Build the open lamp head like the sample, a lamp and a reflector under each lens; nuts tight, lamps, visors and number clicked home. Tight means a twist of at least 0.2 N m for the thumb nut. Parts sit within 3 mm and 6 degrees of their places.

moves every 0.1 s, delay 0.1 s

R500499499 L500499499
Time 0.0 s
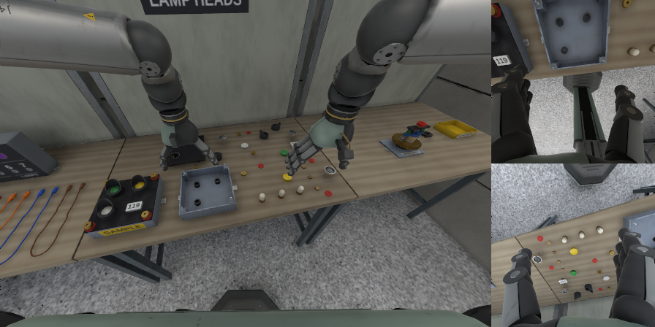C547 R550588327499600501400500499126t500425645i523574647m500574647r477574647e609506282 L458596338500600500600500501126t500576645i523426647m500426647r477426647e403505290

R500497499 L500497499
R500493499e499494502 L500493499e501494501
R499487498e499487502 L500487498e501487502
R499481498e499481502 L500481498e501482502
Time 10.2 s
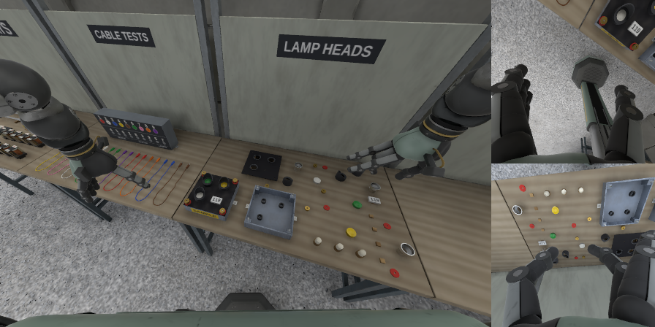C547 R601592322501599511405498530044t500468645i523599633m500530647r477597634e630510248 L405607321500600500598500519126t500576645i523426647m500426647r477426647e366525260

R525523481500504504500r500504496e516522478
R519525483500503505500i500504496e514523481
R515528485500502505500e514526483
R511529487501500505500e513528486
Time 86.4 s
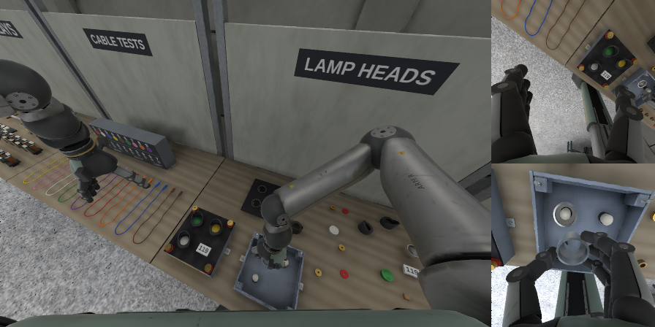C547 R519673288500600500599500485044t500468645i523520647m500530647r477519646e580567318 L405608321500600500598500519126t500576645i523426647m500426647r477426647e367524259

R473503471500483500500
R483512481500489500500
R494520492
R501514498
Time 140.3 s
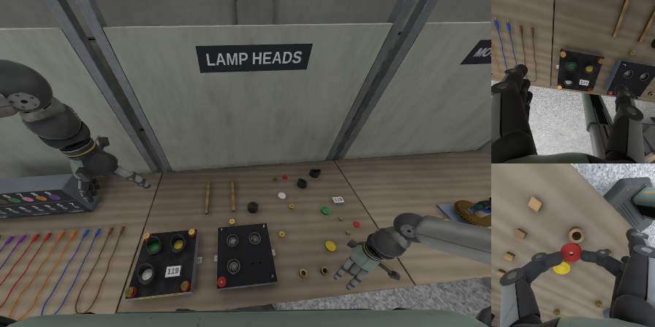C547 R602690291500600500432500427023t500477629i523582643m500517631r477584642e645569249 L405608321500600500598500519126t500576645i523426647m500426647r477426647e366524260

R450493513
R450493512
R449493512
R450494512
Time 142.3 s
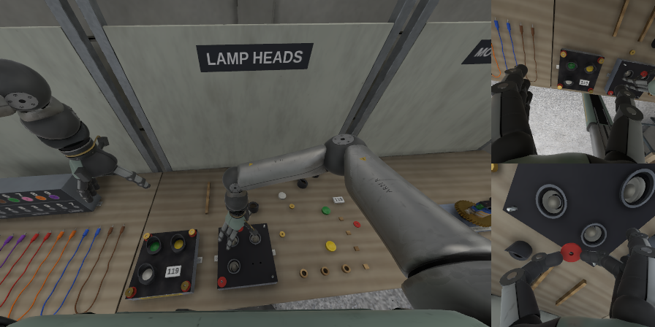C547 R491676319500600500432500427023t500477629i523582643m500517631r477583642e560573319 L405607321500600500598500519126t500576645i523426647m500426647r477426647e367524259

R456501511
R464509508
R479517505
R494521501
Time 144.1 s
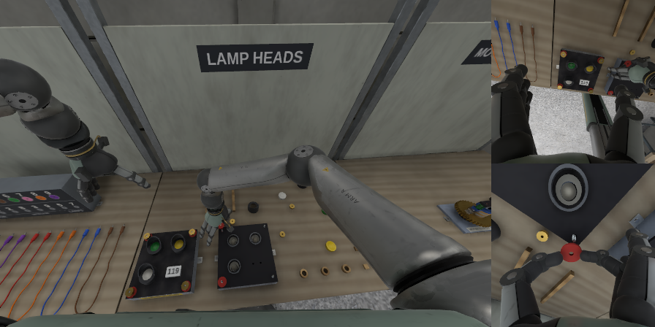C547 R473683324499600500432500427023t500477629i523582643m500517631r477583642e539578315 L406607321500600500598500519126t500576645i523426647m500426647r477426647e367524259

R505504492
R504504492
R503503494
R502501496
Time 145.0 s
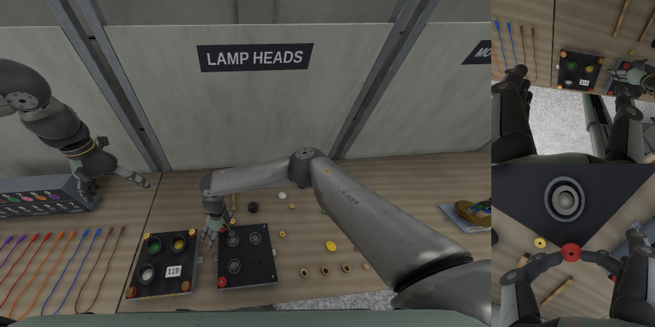C547 R474685321499600500432500427023t500477629i523582643m500517631r477583642e540580315 L406607321500600500598500519126t500576645i523426647m500426647r477426647e367524259

R501502499
R501503499
R501506499
R501509499
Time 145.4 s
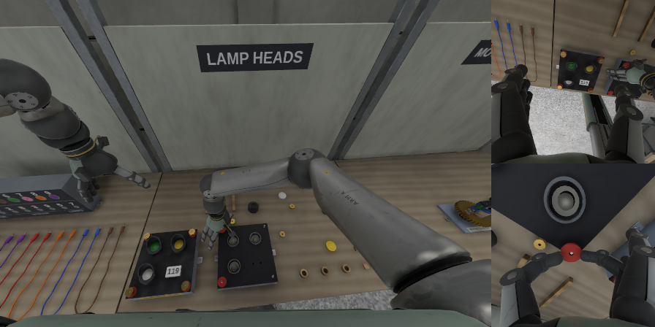C547 R474687321499600500432500427023t500477629i523582643m500517631r477583642e540581315 L406607321500600500598500519126t500576645i523426647m500426647r477426647e367524259

R501508499
R501506499
R501503499
hold
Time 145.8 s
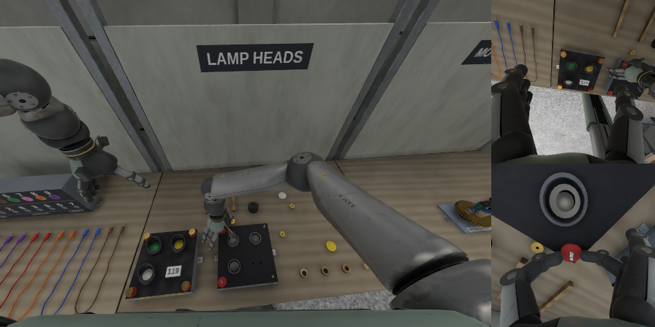C547 R474690321499600500432500427023t500476629i523582643m500517631r477583642e539583314 L406607321500600500598500519126t500576645i523426647m500426647r477426647e367524259

R501500499
hold
Rt500503499m500496498
Rt500501500m500498500
Rt500499500m500501500
hold
Rt500498500
Rt500498500m500502500
Rt500496500m500504500
Rt500494500i500507496m500509500r500506496
Rt500494500i500513492m500509500r500512492
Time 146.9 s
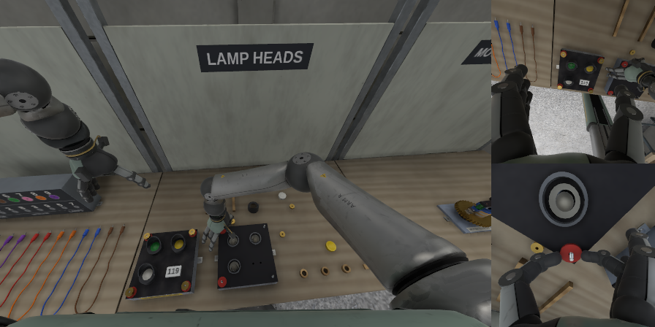C547 R474690321499600500432500427029t500474629i523582643m500520630r477583642e539583314 L406607321500600500598500519126t500576645i523426647m500426647r477426647e367524259

Rt500496500i500515491m500507500r500515490
Rt500499500i500513491r500513491
Ri500509493r500508494
Rr500505496
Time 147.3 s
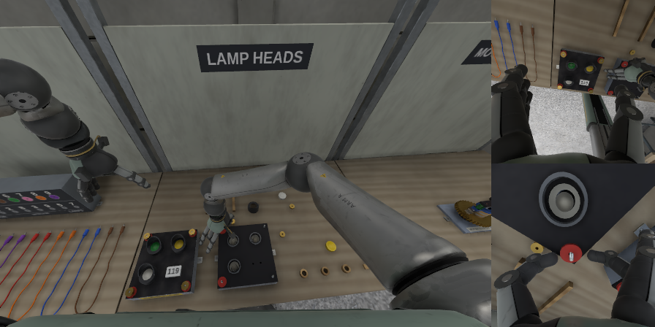C547 R474690321499600500432500427041t500469629i523597634m500528631r477597633e539583314 L406607321500600500598500519126t500576645i523426647m500426647r477426647e367524259

hold
R501497499
R501490499i500501499
R502480499
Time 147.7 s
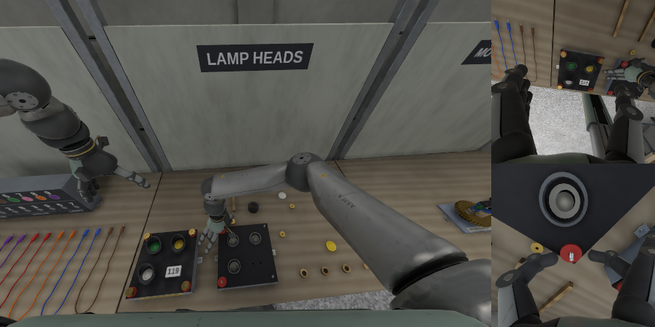C547 R474690321499600500432500427041t500470629i523602630m500528631r477602629e539583314 L406607321500600500598500519126t500576645i523426647m500426647r477426647e367524259

R509469499500499500500
R519464500500498500500
R534478502500496500500i500502498
R549494503500494500500
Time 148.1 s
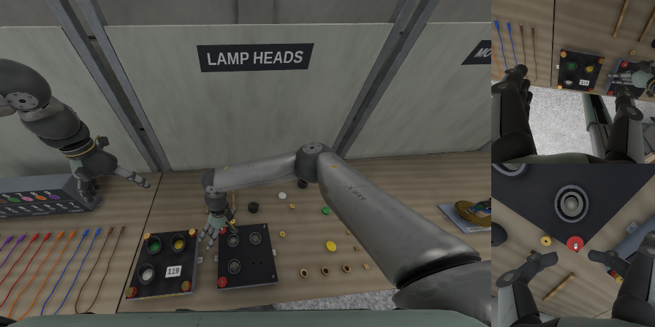C547 R478678321499600500433500426041t500470629i523601631m500528631r477602629e545576317 L406607321500600500598500519126t500576645i523426647m500426647r477426647e368524259

R555504503499494500500
R555505503499494500500
R555505503500493500500
R552505503500493500500
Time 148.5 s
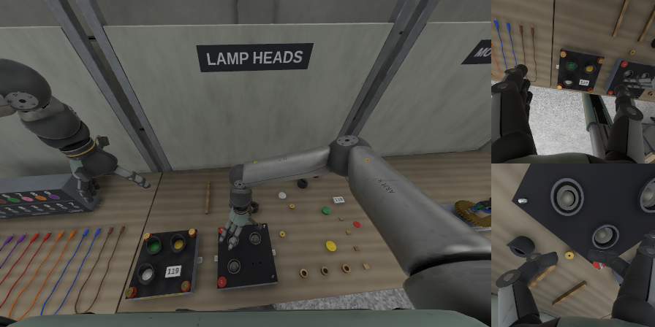C547 R500678323499600500440500420041t500470629i523601631m500528631r477602629e566574319 L406607321500600500598500519126t500576645i523426647m500426647r477426647e367524259

R553505503500494499500
R554505503500494500500e544492490
R553505503500494500500
R554505503500494500500
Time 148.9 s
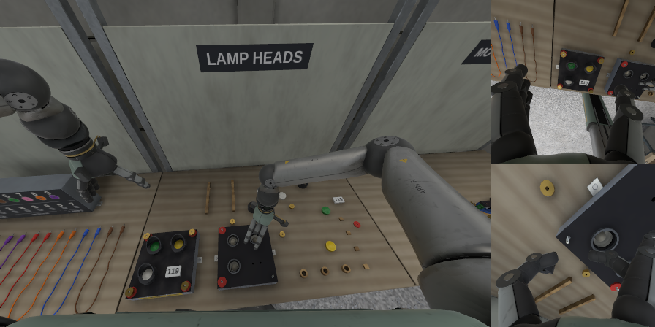C547 R526681325499600500449500414041t500470629i523601631m500528631r477602629e591571314 L405608321500600500598500519126t500576645i523426647m500426647r477426647e367524259

R554505503500494500500
R554505503500494500500
R553505504500494500500e534492481
R554505503500493500500
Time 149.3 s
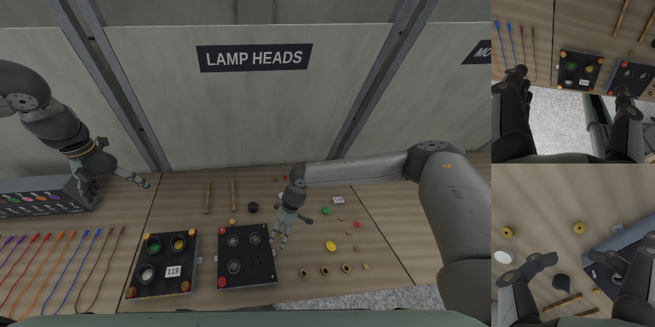C547 R549684327500600500457500410041t500470629i523601631m500528631r477602629e608569305 L405608321500600500598500519126t500576645i523426647m500426647r477426647e367524259

R552505503500493500500
R552505504500494500500e529501476
R553505504500494500500e528504474
R554505503500494500500
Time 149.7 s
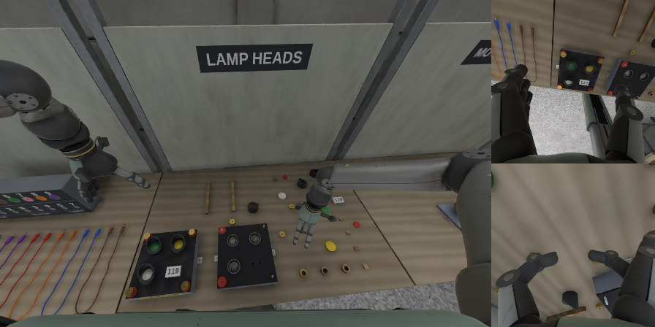C547 R572686329499600500466500406041t500470629i523601631m500528631r477602629e621568294 L405608321500600500598500519126t500576645i523426647m500426647r477426647e367524259

R553505503500494500500
R553505504500493500500
R553505504500493500500e515505480
R552505504500494500500e512504483
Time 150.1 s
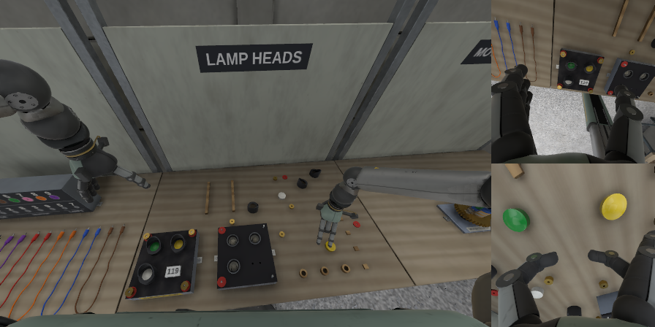C547 R592688331499600500475499403041t500470629i523601631m500528631r477602629e628567287 L405608321500600500598500519126t500576645i523426647m500426647r477426647e366524259

R552505503500494500500
R553504504501494500500
R552505503501494500500
R553505503500493499500
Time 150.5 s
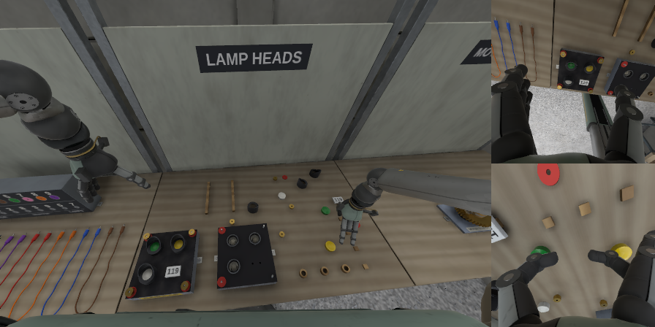C547 R615691333499600500484500401041t500470629i523601631m500528631r477602629e632568280 L405608321500600500598500519126t500576645i523426647m500426647r477426647e366524260

R550505504500494499500
R544507504501495500500
R530512502501496500500
R514515500
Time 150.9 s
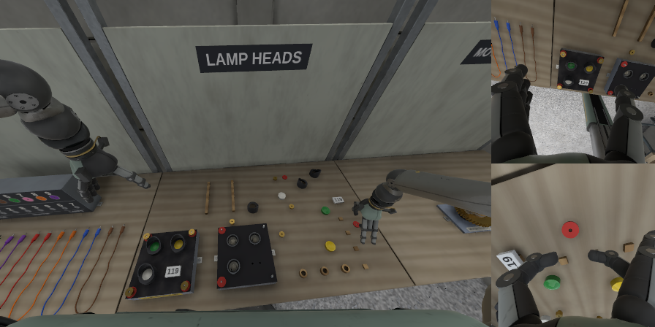C547 R639694335499600500494500400041t500470629i523601631m500528631r477602629e632572280 L405608321500600500598500519126t500576645i523426647m500426647r477426647e366524260

R503516500
R500515499
R499509499
R499502499
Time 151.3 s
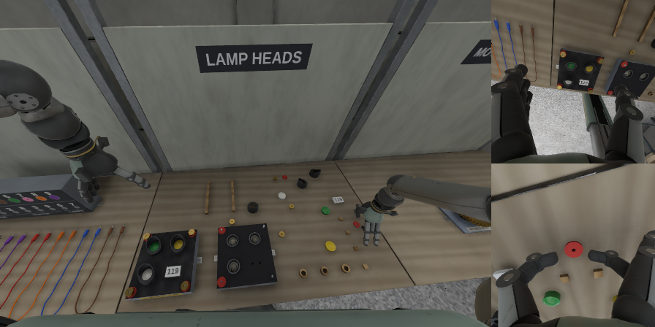C547 R641701335499600500495500400041t500470629i523601631m500528631r477602629e630575282 L405608321500600500598500519126t500576645i523426647m500426647r477426647e366524259

hold
hold
hold
hold
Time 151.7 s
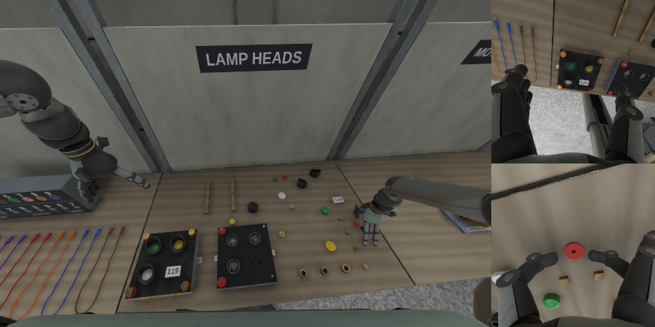C547 R641702335499600500494500400041t500470629i523601631m500528631r477602629e630576282 L405608321500600500598500519126t500576645i523426647m500426647r477426647e366524259

R499499499
hold
hold
R499498499
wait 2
R499500498
R498501497
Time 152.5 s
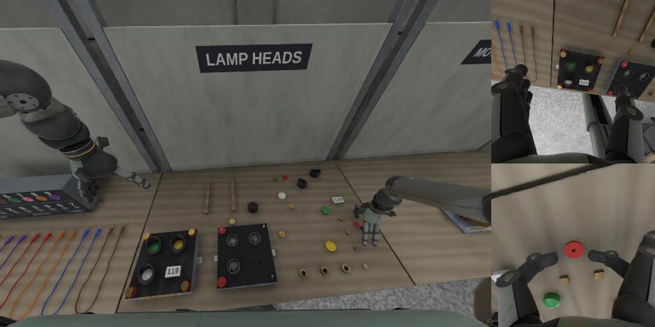C547 R640701335499600500494500400041t500470629i523601631m500528631r477602629e630576282 L405608321500600500598500519126t500576645i523426647m500426647r477426647e366524260

R497503497
R498505498
R499507499
R499508499
